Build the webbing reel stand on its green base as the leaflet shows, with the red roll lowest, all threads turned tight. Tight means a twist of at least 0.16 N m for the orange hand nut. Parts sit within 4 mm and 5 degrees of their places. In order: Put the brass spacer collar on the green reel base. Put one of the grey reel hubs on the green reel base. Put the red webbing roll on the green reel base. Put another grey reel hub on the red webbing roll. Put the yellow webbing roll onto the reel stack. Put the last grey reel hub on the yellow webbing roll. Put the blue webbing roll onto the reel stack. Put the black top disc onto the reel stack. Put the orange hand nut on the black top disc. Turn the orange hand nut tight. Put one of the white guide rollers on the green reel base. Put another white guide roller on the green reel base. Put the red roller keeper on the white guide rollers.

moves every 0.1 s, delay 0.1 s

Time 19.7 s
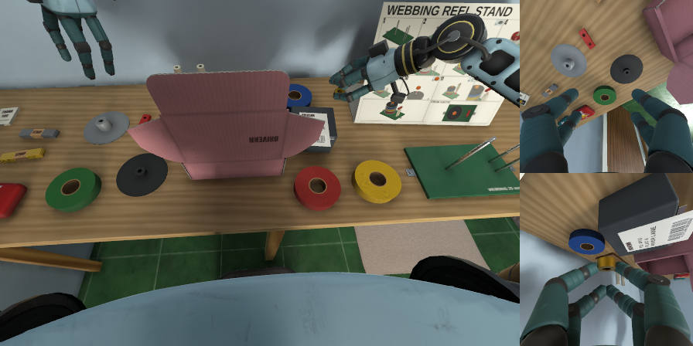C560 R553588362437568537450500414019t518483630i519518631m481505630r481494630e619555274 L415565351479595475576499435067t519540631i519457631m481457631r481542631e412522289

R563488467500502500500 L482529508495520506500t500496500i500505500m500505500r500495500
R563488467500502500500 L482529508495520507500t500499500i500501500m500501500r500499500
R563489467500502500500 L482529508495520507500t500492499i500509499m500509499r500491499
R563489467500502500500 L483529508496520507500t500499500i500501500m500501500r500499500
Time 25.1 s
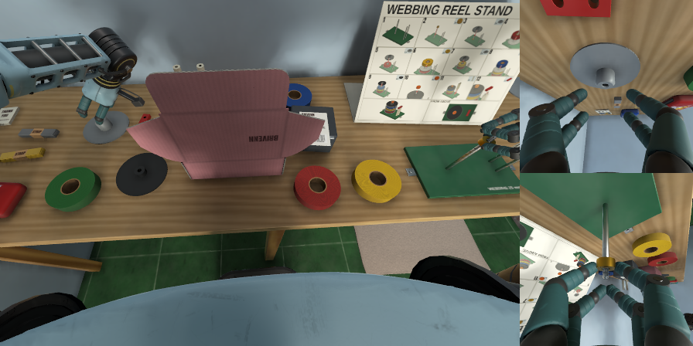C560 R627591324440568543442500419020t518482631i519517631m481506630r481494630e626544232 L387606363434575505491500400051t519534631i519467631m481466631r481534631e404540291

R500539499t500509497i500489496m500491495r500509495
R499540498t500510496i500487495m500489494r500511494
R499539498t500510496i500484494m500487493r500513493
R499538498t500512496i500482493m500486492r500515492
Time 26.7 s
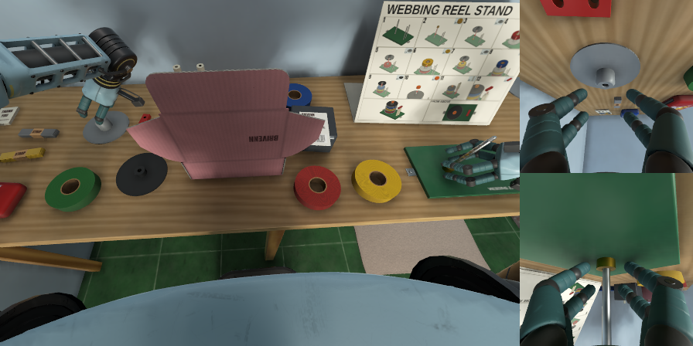C560 R627617324440568542442500419046t518472631i519533631m481525631r481475631e627548239 L387606363434575505491500400051t519534631i519467631m481466631r481534631e404540291

Ri500497500
hold
Ri500495500
Ri500495500
Ri500495500m500501500
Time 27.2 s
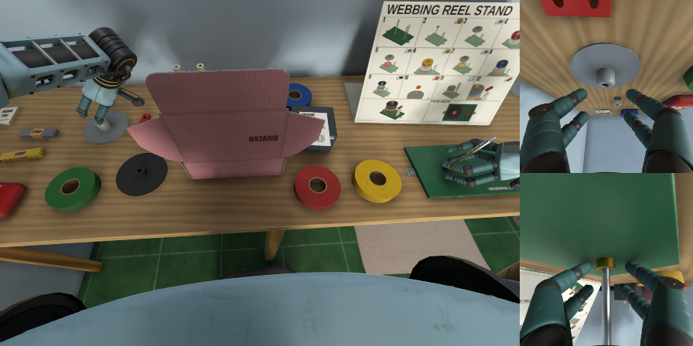C560 R627617324440568542442500419044t518473631i519532631m481526631r481473631e627548239 L387606363434575505491500400051t519534631i519467631m481466631r481534631e404540291

Ri500495500
Rt500504499i500494499m500494498r500507498
Rt500500501i500497500m500501500r500499500
Rm500501500r500499500
Rt500498501i500500501
hold
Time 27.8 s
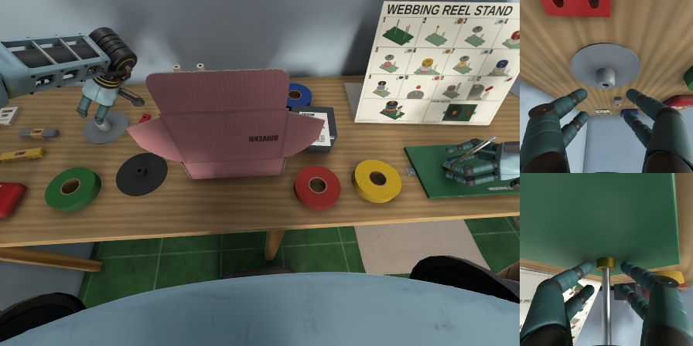C560 R627617324441568543442500419038t518473631i519527631m481526631r481474631e627548239 L387606363434575505491500400051t519534631i519467631m481466631r481534631e404540291

R502495497499500498500 L496504500
R508486493497500496500 L489512501501500501500
R508474493494500492500t500493500i500507500m500507500r500493500 L482520502
R499462499492499488500 L478525502
R486455508489499485500 L478524501
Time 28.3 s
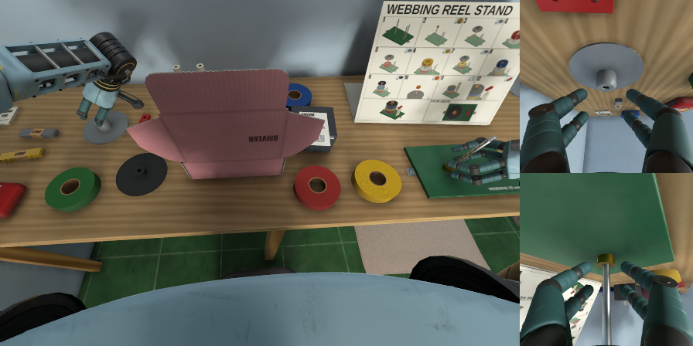C560 R629614323443572540442500419040t518472631i519528631m481528631r481472631e626546237 L384609364433574506491500400051t519534631i519467631m481466631r481534631e404542291

R474452517489500483500e500494504 L481521501e499518501
R466452523488500482500e501499514 L486516500t500489500i500510500m500511500r500489500e498516499
R463453525489500482500 Lt500488500i500512500m500512500r500488500
R462453526489500483500 Lt500488500i500512500m500512500r500488500
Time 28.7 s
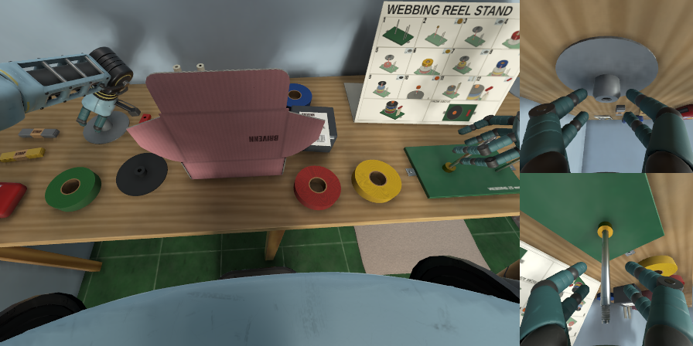C560 R623600327457585530443500418051t518466631i519533631m481533631r481467631e626544237 L378617365433574506492500400048t519532631i519468631m481467631r481532631e404547291

R461453526489500483500 Lt500488500i500512500m500512500r500488500
R463456525489500484500 Lt500499500i500501500m500506500r500494500
R468462522491501486500 L499500499t500494497i500512496m500508497r500492497
R476472516493501490500 Lt500487494i500524490m500516492r500484492
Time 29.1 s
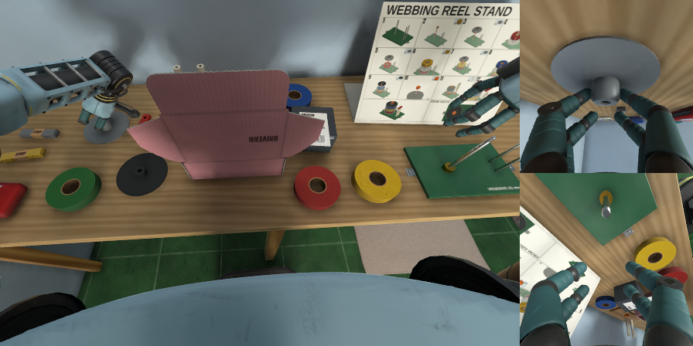C560 R611585335475595518443500418052t518466631i519533631m481533631r481467631e626546250 L378618365433574506491500400033t519523632i519474632m481481631r481518631e404548291

Lt500481492i500532486m500523488r500477488
R494493502 Li500530487m500518491r500482491
R498497499 Lt500479493i500531487m500512495
Lr500489495
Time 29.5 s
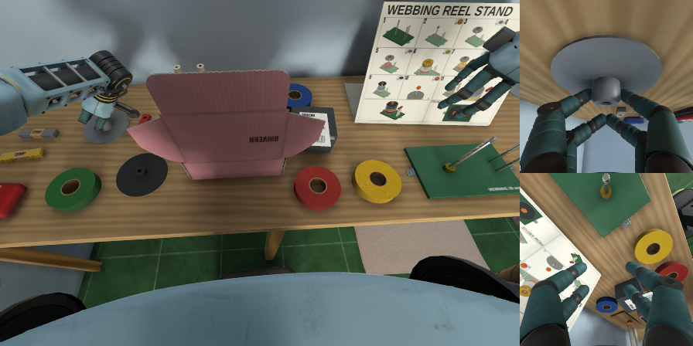C560 R606578339484598512442500419052t518466631i519533631m481533631r481467631e625549260 L378618365433574506491500400030t519523630i519476631m481494625r481505625e404548291

Lt500480493
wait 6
R500500499
hold
hold
L503485498500502500500
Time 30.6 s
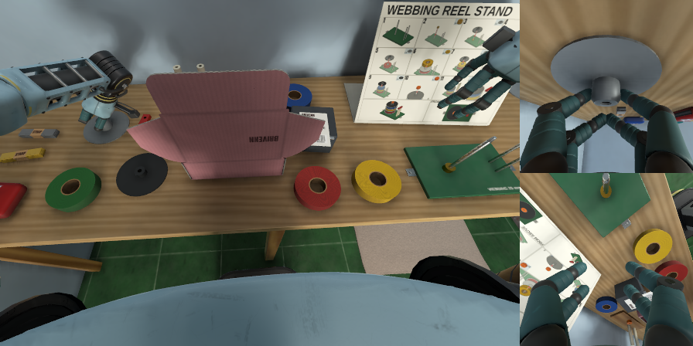C560 R606578339483598512442500418052t518466631i519533631m481533631r481467631e625549261 L377618365433574506491500400030t519523630i519476631m481494626r481506626e404548291

L507468498500503500500
L513450496500505500500
R500499498 L518439493500506500500
L524434490500508500500
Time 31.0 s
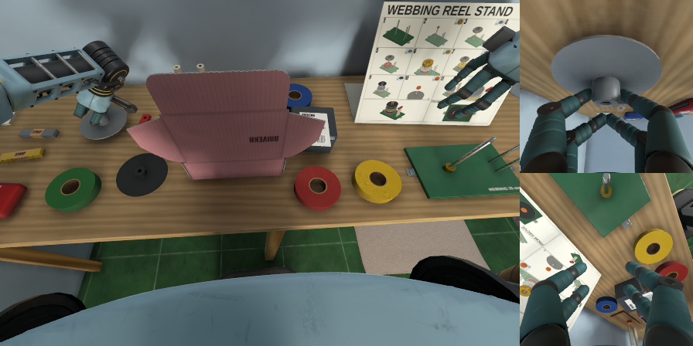C560 R606578339483598512442500418052t518466631i519533631m481533631r481467631e625549261 L380610364433574508488500401030t519523630i519476631m481494626r481506626e401543289

L528433487500508500500
L532435483500508500500
L535438480499508500500
L539441477499509500500
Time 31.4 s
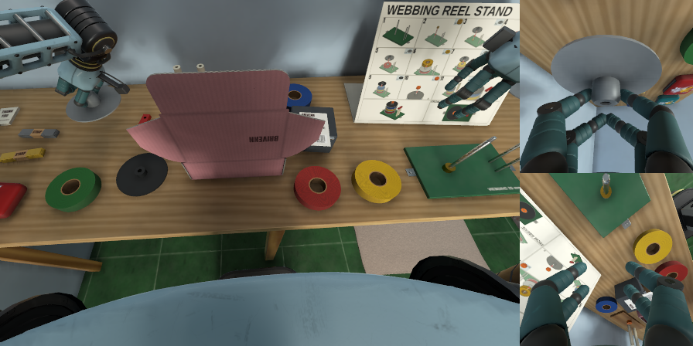C560 R606578339483598512442500418052t518466631i519533631m481533631r481467631e625549261 L388589361434574515479501402030t519523630i519476631m481494626r481506626e397532283

L542444474499509500500
L544446472499509500500
L545447471500509500500
L545448471500509499500e507474490
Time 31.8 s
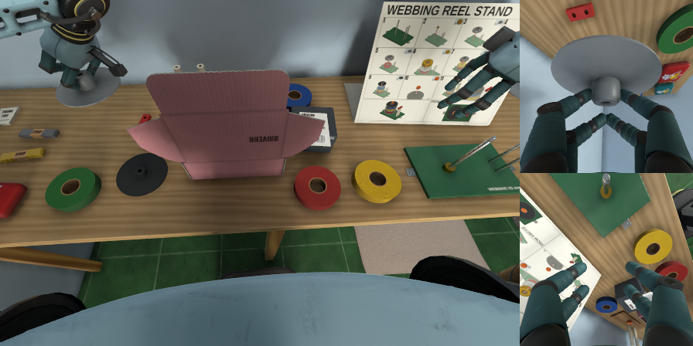C560 R606578339483598512442500418052t518466631i519533631m481533631r481467631e625549261 L402570354436574521469500405030t519522630i519476631m481494626r481506626e395524278

L545448471499509499500e513468489
L545448472499509500500e518462487
L546449471499509500500e522461486
L546448471499509500500e524460484
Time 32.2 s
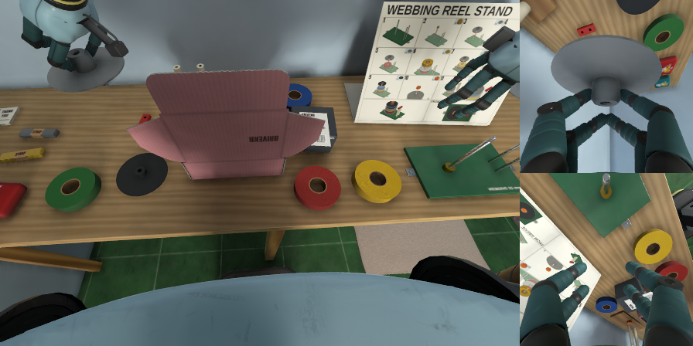C560 R606578339483598512442500418052t518466631i519533631m481533631r481467631e625549261 L417553345439574528459501409030t519522630i519476631m481494626r481506626e398514273

L546448471499509500500e526463483
L545448471500509500500e526468485
L544449472500508499500e525474487
L539455475500507499500e522479491
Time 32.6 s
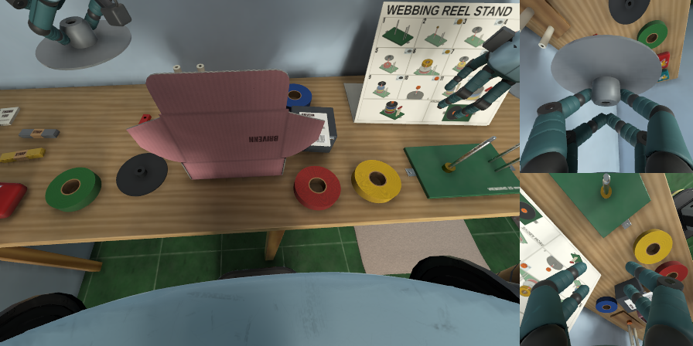C560 R606578339483598512442500418052t518466631i519533631m481533631r481467631e624549261 L432536336442574534449500414030t519522630i519476631m481494626r481506626e405502268

L533463479499507499500e520484493
L521476486e513490496
L510487492
hold
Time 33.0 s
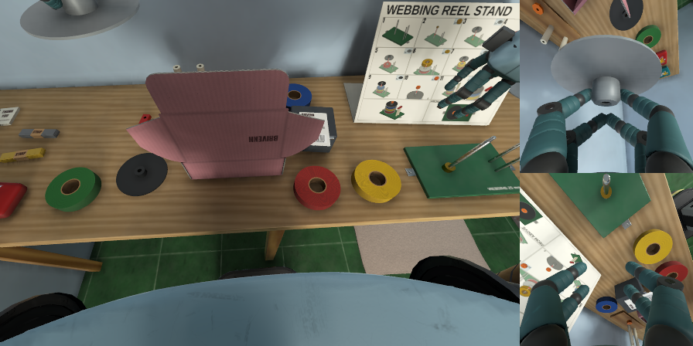C560 R605578340483598512442500418052t518466631i519533631m481533631r481467631e624549261 L443523329445574538443500418030t519522630i519476631m481494626r481506626e411496265

hold
hold
hold
B500499500
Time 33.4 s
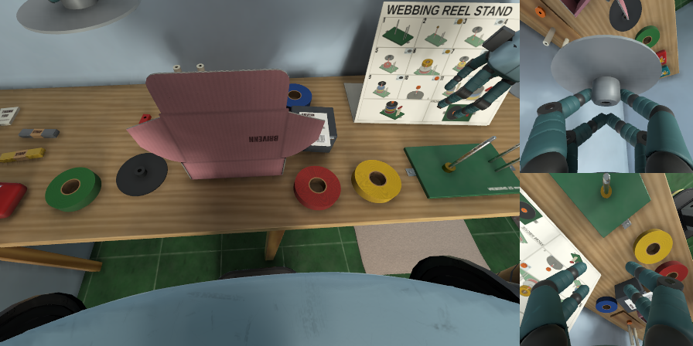C560 R606578340483598512442500418052t518466631i519533631m481533631r481467631e624549261 L444522328446575538442500418030t519522630i519476631m481494626r481506626e412495264

B500495500
B499490500
B498485500
B498480500
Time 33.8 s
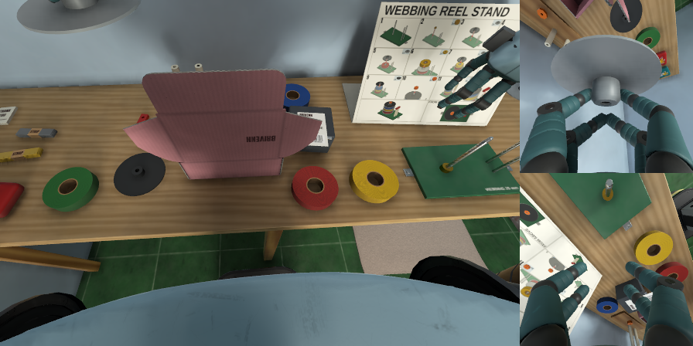C560 R606578339484598512442500418052t518466631i519533631m481533631r481467631e624549261 L444523329446575538442500418030t519522630i519476631m481494626r481506626e412495264

B498475500
B497470501
B496466501
Lt500481494i500532486 B496461500
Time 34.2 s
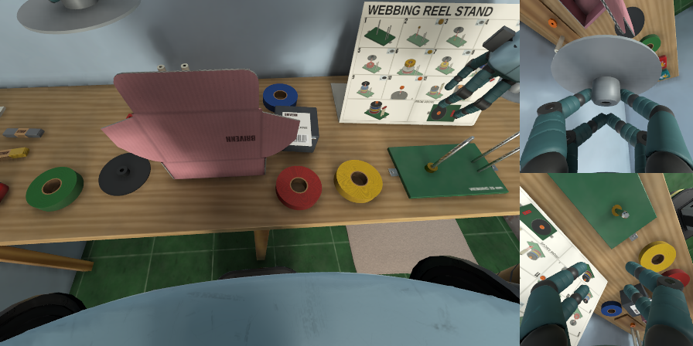C560 R606578339484598512442500418052t518466631i519533631m481533631r481467631e623549261 L444522329446575538442500418030t519522630i519476631m481494626r481506626e411495264

B496457500
B495453501
B495450501
B494447500
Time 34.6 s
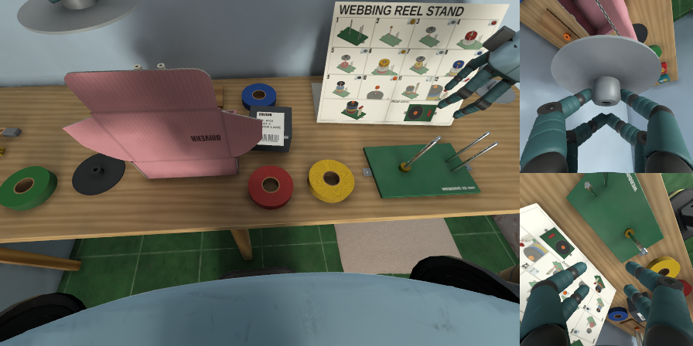C560 R606578339483598512442500418052t518466631i519533631m481533631r481467631e622549261 L444522329446575538442500418030t519523631i519476631m481494626r481506626e410495265

B494444500
B494441501
B494438501
B493436500
